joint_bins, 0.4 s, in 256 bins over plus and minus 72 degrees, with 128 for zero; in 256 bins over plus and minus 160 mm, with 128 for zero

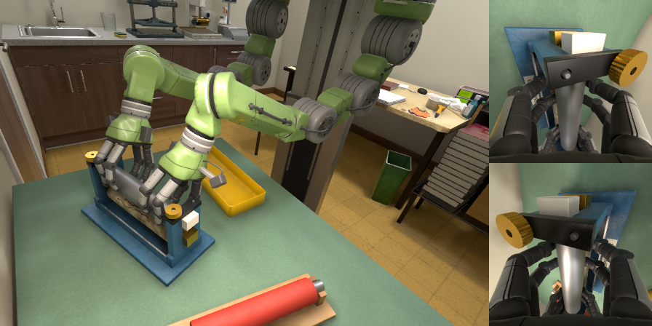R joints -2 19 52 42 153 105 -31, 713 -143 956, 43 13 -89, -90 0 -44, 34, tips 18 -24 146, 18 26 146, -18 27 146, -18 -25 146. L joints -18 33 28 54 146 107 -18, 713 -7 955, 43 -14 -89, 90 0 43, 33, tips 19 23 146, 18 -25 146, -18 -27 146, -18 25 146. Torso joints 689. Base. Camera 955 312 1336, -72 -43 -54, -57 81 11

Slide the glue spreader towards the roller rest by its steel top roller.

125 122 135 132 123 136 127 39 128 128 128 128 128 128 128 128 128 128 128 129 130 119 136 135 124 138 121 36 128 128 128 128 128 128 128 128 128 128 129 129 129 128 128 128
